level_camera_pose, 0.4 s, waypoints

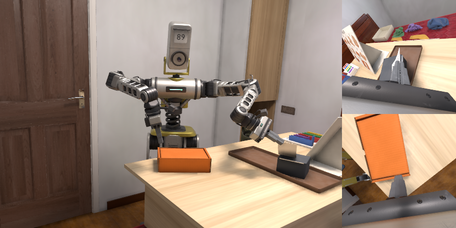R -33 371 1208, 26 97 2, 8 0 -100, 0. L 482 345 1171, 84 49 -23, -52 61 -60, 0. Base. Camera 507, 1 20 98, 100 -4 0
R492593552526597502508500400000 L621586543584549477448561440000 B500500500

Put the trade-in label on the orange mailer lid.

L603581542555576465442504419000
